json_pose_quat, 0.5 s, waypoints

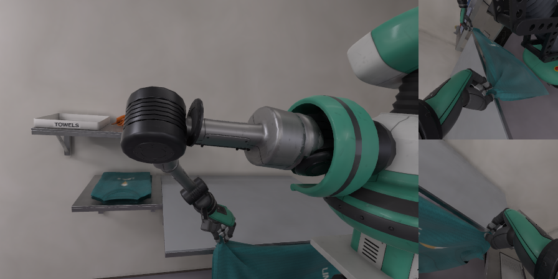R 266 -286 884, 27 0 -96, 96 -1 27, 0, tips 13 45 122, 16 58 126, 4 57 125, -12 51 122, -28 53 109. L 279 294 903, 30 0 -95, -2 100 -1, 0, tips 18 -42 123, 24 -58 126, 4 -56 126, -13 -50 122, -28 -51 109. Base. Camera -357 515 1354, 95 -24 -19, -22 -97 9
{"right": {"position": [0.266, -0.286, 0.884], "rotation": [0.097, 0.702, 0.699, 0.098], "gripper": 0.000, "thumb": [0.013, 0.045, 0.122], "index": [0.016, 0.058, 0.126], "middle": [0.004, 0.057, 0.125], "ring": [-0.012, 0.051, 0.122], "little": [-0.028, 0.053, 0.109]}, "left": {"position": [0.279, 0.294, 0.903], "rotation": [0.154, -0.012, 0.988, -0.004], "gripper": 0.000, "thumb": [0.018, -0.042, 0.123], "index": [0.024, -0.058, 0.126], "middle": [0.004, -0.056, 0.126], "ring": [-0.013, -0.050, 0.122], "little": [-0.028, -0.051, 0.109]}, "base": [0.000, 0.000, 0.000]}

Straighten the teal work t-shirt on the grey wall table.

{"right": {"position": [0.421, -0.284, 0.892], "rotation": [0.093, 0.701, 0.701, 0.095], "thumb": [0.019, 0.071, 0.109], "index": [0.019, 0.038, 0.118], "middle": [0.004, 0.049, 0.121]}, "left": {"position": [0.471, 0.293, 0.903], "rotation": [0.119, -0.082, 0.989, -0.009], "thumb": [0.019, -0.070, 0.108], "index": [0.020, -0.038, 0.118], "middle": [0.005, -0.046, 0.121], "ring": [-0.013, -0.051, 0.122]}}
